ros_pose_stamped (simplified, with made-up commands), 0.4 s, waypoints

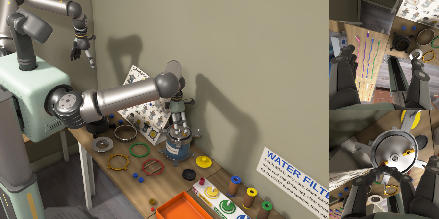R 588 -335 189, 0 -7 -100, -56 -83 6, 0, tips 0 -9 145, 23 99 133, 0 4 146, -23 99 132. L 476 236 349, 0 0 -100, 0 -100 0, 126, tips 0 76 145, 23 -74 147, 0 -74 147, -23 -74 147. Base. Camera -437 -1033 1201, 64 48 -60, 64 -76 7
right_pose: {position: {x: 0.5878, y: -0.3353, z: 0.1890}, orientation: {x: 0.956, y: -0.290, z: 0.010, w: 0.035}}
right_gripper: {position: 0.0000}
right_thumb: {thumb_x: 0.0000, thumb_y: -0.0087, thumb_z: 0.1452}
right_index: {index_x: 0.0230, index_y: 0.0988, index_z: 0.1327}
right_middle: {middle_x: 0.0000, middle_y: 0.0044, middle_z: 0.1464}
right_ring: {ring_x: -0.0230, ring_y: 0.0991, ring_z: 0.1320}
left_pose: {position: {x: 0.4763, y: 0.2364, z: 0.3485}, orientation: {x: 1.000, y: 0.000, z: -0.002, w: 0.002}}
left_gripper: {position: 0.1261}
left_thumb: {thumb_x: 0.0000, thumb_y: 0.0757, thumb_z: 0.1449}
left_index: {index_x: 0.0230, index_y: -0.0740, index_z: 0.1466}
left_middle: {middle_x: 0.0000, middle_y: -0.0740, middle_z: 0.1466}
left_ring: {ring_x: -0.0230, ring_y: -0.0740, ring_z: 0.1466}
base: {forward: 0.0000, left: 0.0000, turn_left: 0.000}

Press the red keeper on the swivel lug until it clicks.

right_pose: {position: {x: 0.5860, y: -0.3360, z: 0.1741}, orientation: {x: 0.956, y: -0.291, z: 0.009, w: 0.036}}
right_thumb: {thumb_x: 0.0000, thumb_y: 0.0023, thumb_z: 0.1401}
right_index: {index_x: 0.0230, index_y: 0.0892, index_z: 0.1395}
right_middle: {middle_x: 0.0000, middle_y: -0.0124, middle_z: 0.1381}
right_ring: {ring_x: -0.0230, ring_y: 0.0890, ring_z: 0.1397}
left_pose: {position: {x: 0.4761, y: 0.2369, z: 0.3484}, orientation: {x: 1.000, y: 0.000, z: -0.002, w: 0.002}}
